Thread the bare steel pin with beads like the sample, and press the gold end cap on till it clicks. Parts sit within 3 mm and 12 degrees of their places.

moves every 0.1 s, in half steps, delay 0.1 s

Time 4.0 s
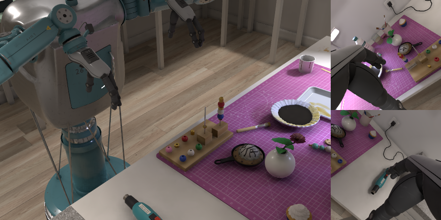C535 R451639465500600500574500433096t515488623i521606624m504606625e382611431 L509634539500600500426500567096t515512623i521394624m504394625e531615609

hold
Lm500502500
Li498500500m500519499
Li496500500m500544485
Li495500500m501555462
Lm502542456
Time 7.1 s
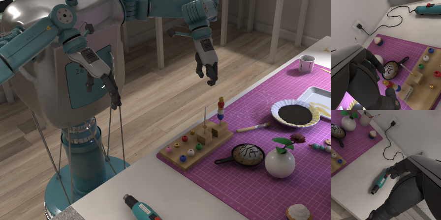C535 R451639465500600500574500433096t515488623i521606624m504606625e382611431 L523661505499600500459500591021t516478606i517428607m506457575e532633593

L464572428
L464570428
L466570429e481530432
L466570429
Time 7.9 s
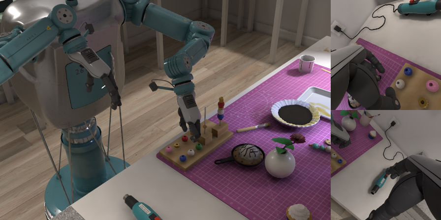C535 R451639465500600500574500433096t515488623i521606624m504606625e382611431 L508691474499600500459500591021t516478606i517428607m506457575e522648565

L483544465
L493526485
L500512498
hold
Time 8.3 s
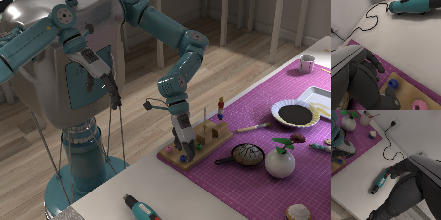C535 R451639465500600500574500433096t515488623i521606624m504606625e382611431 L505699468500600500459500591021t516478606i517428607m506457575e518651561

hold
L500502500
L500510502t501495500i500505500
L499520504
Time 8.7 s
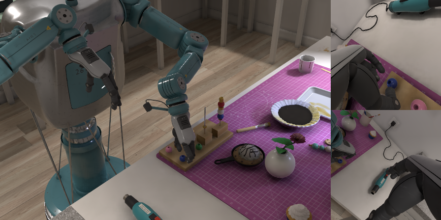C535 R451639465500600500574500433096t515488623i521606624m504606625e382611431 L505700468500600500459500591021t516478606i517428607m506457575e518652561

L501520504i501505500
L500516502i501505500
L500510500t500499500i500505500
L500506500t500498500i500505500
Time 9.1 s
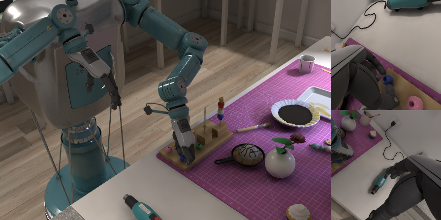C535 R451639465500600500574500433096t515488623i521606624m504606625e382611431 L505704469500600500459500591013t517473607i518434608m506457575e517654562

Lt500497500i500505500
L500500500t501497500i501505500
Lt500496500i500501500
Lt500500499
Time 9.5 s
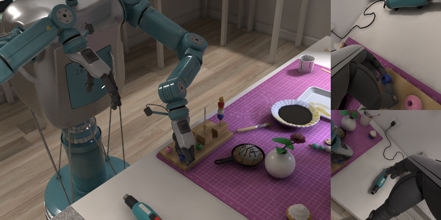C535 R451639465500600500574500433096t515488623i521606624m504606625e382611431 L505704469500600500459500591008t517471607i518438608m506457575e517654562

L500498500t500499499i500503499m500500499
L500484500t500498498i501505497m500500497
L500466502e510476498
L503442507t501496499i501505498m500500497
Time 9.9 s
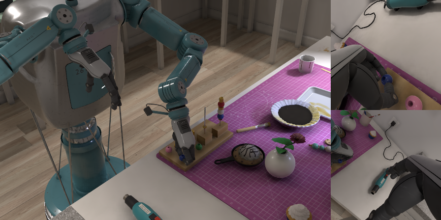C535 R451640465500600500574500433096t515488623i521606624m504606625e382611431 L505702469500600500459500591007t517470606i518439608m506457573e518652561

L511424514m500500497
L521416526t500497499m500500497
L530416537m500500497
L535416544
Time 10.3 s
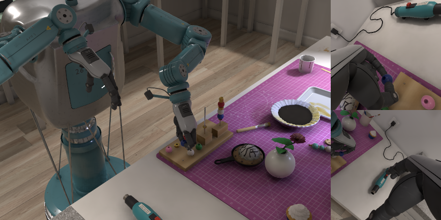C535 R451640465500600500574500433096t515488623i521606624m504606625e382611431 L509686473500600499459500591006t518469606i518439608m506457569e523644566

L535418544m500500497
L535422546e526454542
L538430550m500500497
L543456553
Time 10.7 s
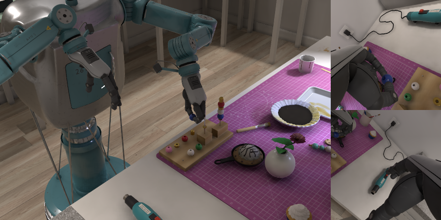C535 R451640465500600500574500433096t515488623i521606624m504606625e382611431 L515671481500600499459501591006t518469606i518439608m506457566e528638572

L541484553m500499498
L530500541
L521502524
L512500512
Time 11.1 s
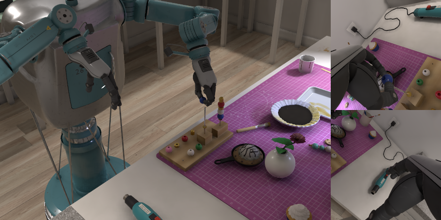C535 R451639465500600500574500433096t515488623i521606624m504606625e382611431 L523665492500600499459500591006t518469606i518439608m506456564e531635583

L505500507
L503500504
hold
hold
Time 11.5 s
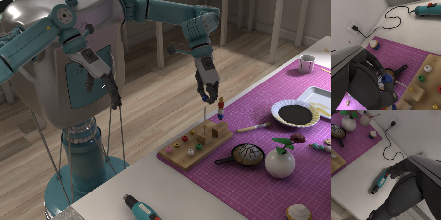C535 R451639465500600500574500433096t515488623i521606624m504606625e382611431 L525665494500600500459500591006t518469606i518439608m506456564e531635586

hold
L500502498
L499506496
L499510494
L499510494
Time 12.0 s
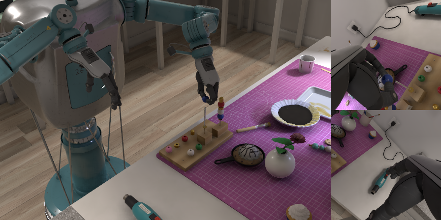C535 R451639465500600500574500433096t515488623i521606624m504606625e382611431 L525666493500600500459500591006t518469606i518439608m506456564e531635585

L499510494
L499510496
L500512498
L500512500
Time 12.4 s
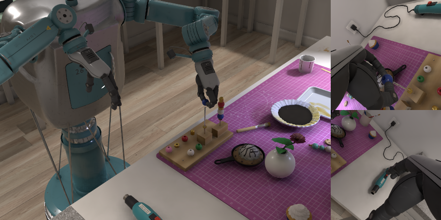C535 R451639465500600500574500433096t515488623i521606624m504606625e382611431 L525669492500600500459500591006t518469606i518439608m506456564e531636584

L498510500
L498508500
L500508500
L502510500
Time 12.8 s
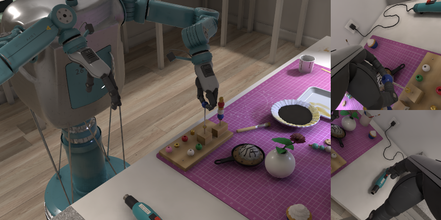C535 R451639465500600500574500433096t515488623i521606624m504606625e382611431 L524671492500600500459500591006t518469606i518439608m506456564e531638585

L500510500
L500506500
hold
hold
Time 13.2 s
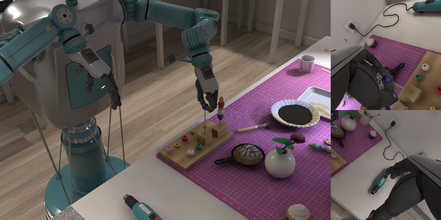C535 R451639465500600500574500433096t515488623i521606624m504606625e382611431 L525672492500600500459500591006t518469606i518439608m506456564e531638585

L500516500
L500534500
L498544500
L498546500
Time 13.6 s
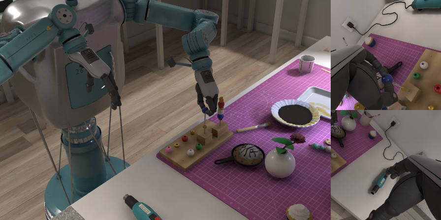C535 R451639465500600500574500433096t515488623i521606624m504606625e382611431 L524678492500600500459500591006t518469606i518439608m506456564e530641585

L498548500
L500546500e497514505
L500538500
L500528502
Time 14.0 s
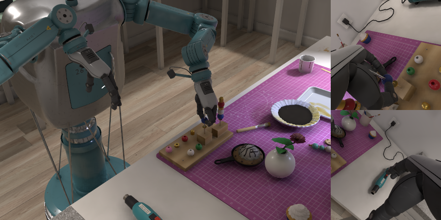C535 R451639465500600500574500433096t515488623i521606624m504606625e382611431 L524687492500600500459500591006t518469606i518439608m506456564e529645586

L500516502
hold
hold
L500500500500502500500t499499499m500500499
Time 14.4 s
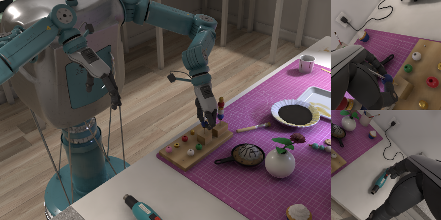C535 R451639465500600500574500433096t515488623i521606624m504606625e382611431 L524689492500600500459500591006t518469606i518439608m506456564e529646587

Li500502500
L500500500500502500500t500501500i500499500m500500501
Lt500502500m500500501
Lt500503500i500498499
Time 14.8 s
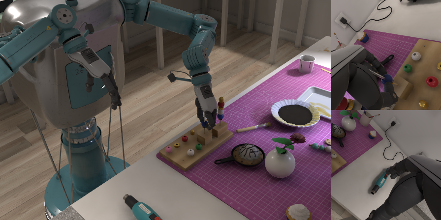C535 R451639465500600500574500433096t515488623i521606624m504606625e382611431 L524689492500600500460500592008t518469606i518438609m506456564e529646587

L500496500t500503500i500498500
L500472500t500506501i499493500m500500501
L500442498500498500500t499508501i499491500m500501505
L500414498m500501507
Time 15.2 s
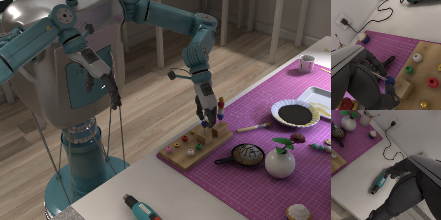C535 R451639465500600500574500433096t515488623i521606624m504606625e382611431 L524685492500600500460500592015t518475607i517433608m506456564e529645587

L497402496500496500500t499503499m500501507
L489424486500488500500m500500505
L478460470502476500500m500500503
L472494459502466500500
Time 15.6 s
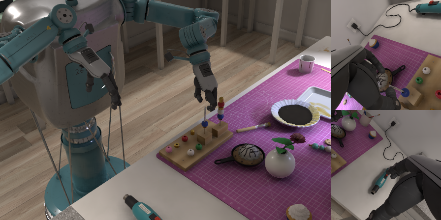C535 R451639465500600500574500433096t515488623i521606624m504606625e382611431 L522668489500600500452500587022t517479606i517428608m506457573e530637580

L467518453500464500500m500500501e480502430
L469540455500468500500e476512437
L472558461500474498500e473524446
L476582470500484500500e475540466
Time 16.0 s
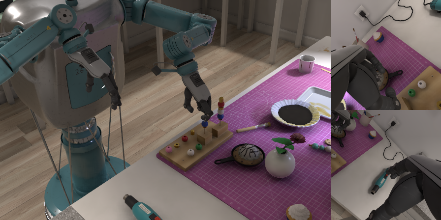C535 R451639465500600500574500433096t515488623i521606624m504606625e382611431 L516675480500600500432500574022t517479606i517428608m506457574e525639566

L481598477e478550482
L488596482e480548492
L491582487e483540495
L494554491e487524498
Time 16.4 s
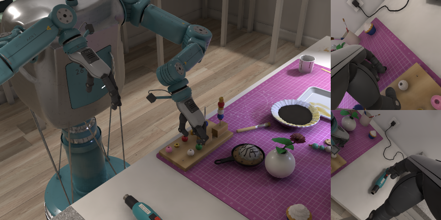C535 R451639465500600500574500433096t515488623i521606624m504606625e382611431 L513693476499600501430499572022t517479606i517428608m506457574e522647563

L497528496
hold
L498502500
hold
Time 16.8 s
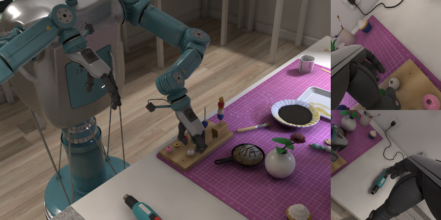C535 R451639465500600500574500433096t515488623i521606624m504606625e382611431 L512698475500600500431500572022t517479606i517428608m506457574e520650563

L500500500
L500502500t500497500i500503499
L500516500t500495500i500505499
L498528502i500505500
L498530502i501505500
L500524500t501498500i501505500
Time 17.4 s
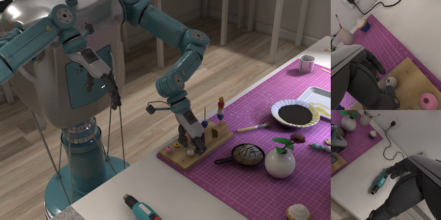C535 R451639465500600500574500433096t515488623i521606624m504606625e382611431 L512702476500600500431499572015t517475606i517432608m506457574e519652563

L500514500t501498500i501505500
Lt500498500i500505500
Lt500497500i499500500
Lt500496500
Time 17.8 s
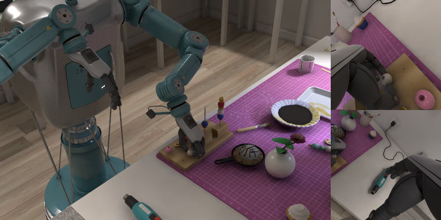C535 R451639465500600500574500433096t515488623i521606624m504606625e382611431 L512705476500600500431500572010t517472606i518437608m506457574e518653563

Lt500496500i500499500
Lt500501500i500501500
Lt501500499i501504499m500500499
Lt501498498i501505498m500500497
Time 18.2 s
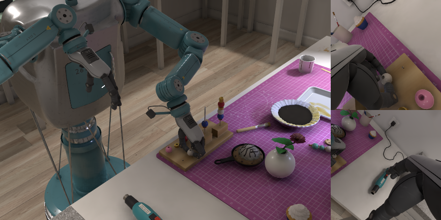C535 R451639465500600500574500433096t515488623i521606624m504606625e382611431 L512705476500600500431500572009t517470607i518436608m506457574e518653563

L500498500
L500484500t500496499i500505499m500500497
L500464500m500500497
L503436506m500500497
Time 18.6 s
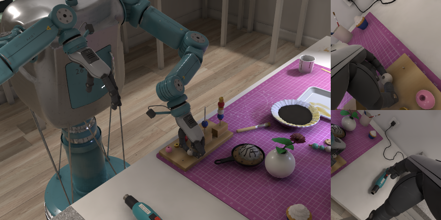C535 R451639465500600500574500433096t515488623i521606624m504606625e382611431 L512703476500600500431500572007t518470606i518438608m506457570e519652563

L509416515t500496499i501505498m500500497e522458508
L517406525m500500497e528450517
L523404532m500500497e529450525
L525404536500500500500
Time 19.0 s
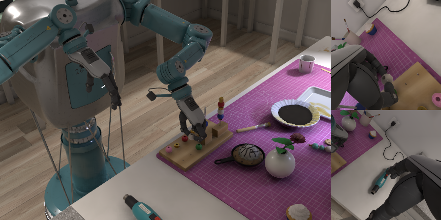C535 R451640465500600500574500433096t515488623i521606624m504606625e382611431 L514685480500600500431500572007t518469606i518438608m506457566e524643567

L526408538m500499497
L531428543
L534454548
L528478541
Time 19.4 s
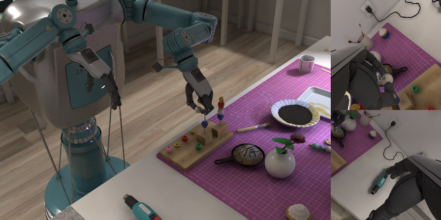C535 R451639465500600500574500433096t515488623i521606624m504606625e382611431 L520668488500600500431500572007t518469607i518438608m506456563e529636575

L520492529
L511500516
L506502509
hold
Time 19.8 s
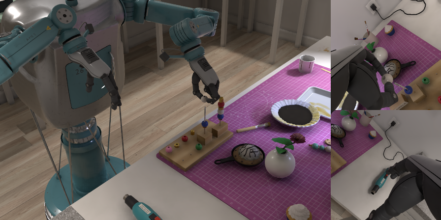C535 R451639465500600500574500433096t515488623i521606624m504606625e382611431 L524666494500600500431500572007t518469607i518438608m506456563e530635579

hold
hold
L502502498
L501504496
L501508496
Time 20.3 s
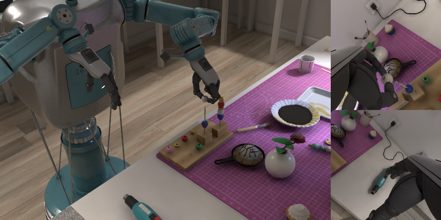C535 R451639465500600500574500433096t515488623i521606624m504606625e382611431 L524666494500600500431500572007t518469607i518438608m506456563e530636580

L501510496
L502512498
L500512498
L500512500
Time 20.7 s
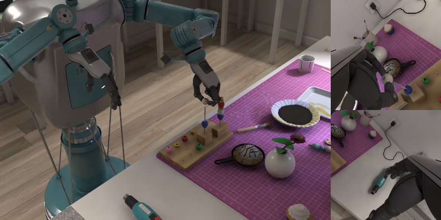C535 R451639465500600500574500433096t515488623i521606624m504606625e382611431 L525668493500600500431500572007t518469607i518438608m506456563e530637579

L500510500
L500510500
L500510500
L500510500e500498502
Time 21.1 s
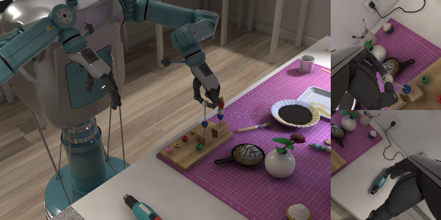C535 R451639465500600500574500433096t515488623i521606624m504606625e382611431 L525670493500600500431500572007t518469607i518438608m506456563e530638579

L500508500
L500506500
hold
hold
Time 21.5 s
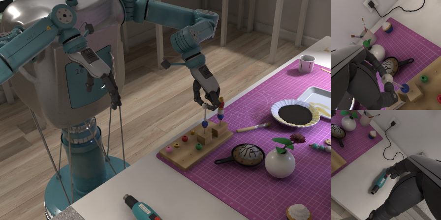C535 R451639465500600500574500433096t515488623i521606624m504606625e382611431 L525672493500600500431500572007t518469607i518438608m506456563e530638580

hold
L500516500
L500534500
L500546500
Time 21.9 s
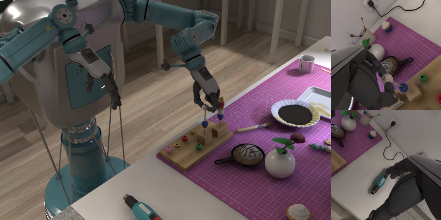C535 R451639465500600500574500433096t515488623i521606624m504606625e382611431 L525676493500600500431500572007t518469607i518438608m506456563e529640580

L500546500
L498538500
L498530500
L500516500
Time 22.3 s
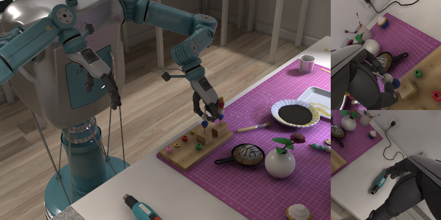C535 R451639465500600500574500433096t515488623i521606624m504606625e382611431 L524683493500600500431500572007t518469607i518438608m506456563e529643581

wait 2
Li501504498m500499500
L500500500500502500500t500499500i500501500m500499500
Lt500501500i500499500m500501500
Lt500502500i500499500m500501500
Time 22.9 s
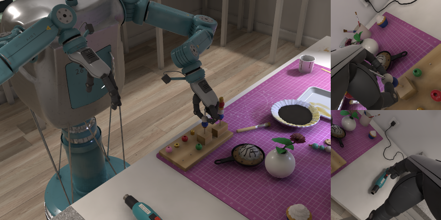C535 R451639465500600500574500433096t515488623i521606624m504606625e382611431 L524685493500600500431500572008t518469607i518438608m506455563e528644581

Lt500502500i500498500
L500496500t500503500i500498500
L500474500t499506501i499494500m500500502
L500444498500498500500t499506499i499493499m500501506e507468493
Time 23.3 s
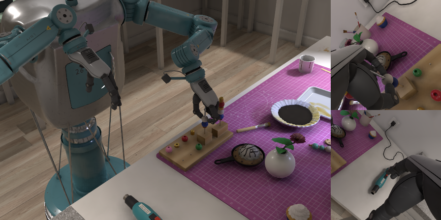C535 R451640465500600500574500433096t515488623i521606624m504606625e382611431 L524682493500600500431500573013t518474607i518434608m506456563e529643581

L498418498t499504499i499495499m500501507
L487410496m500501507
L453452487m500500505
L422506476m500499504
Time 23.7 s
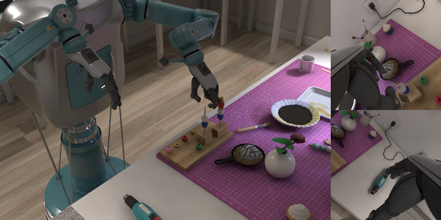C535 R451639465500600500574500433096t515488623i521606624m504606625e382611431 L520667492500600500431500572019t517477606i517429608m506457572e529636577

L416550475
L429574479e478536461
L449592487
L468600492
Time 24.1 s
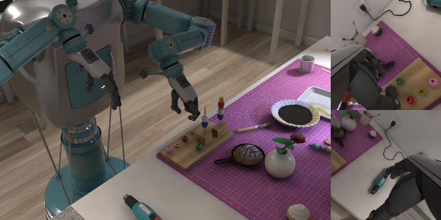C535 R451640465500600500574500433096t515488623i521606624m504606625e382611431 L505682487500600500431500572020t517477606i517429608m506456574e525644569

L478594494
L483580495
L489552496
L496526499e496506499
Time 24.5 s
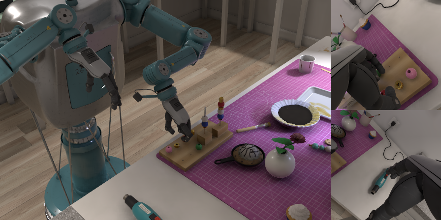C535 R451639465500600500574500433096t515488623i521606624m504606625e382611431 L501698487500600500431500572020t517477606i517429608m506456574e522652568

L500508500
hold
L500500500
hold
L500502500t500498500i500503500
L498514500t501495500i501505500
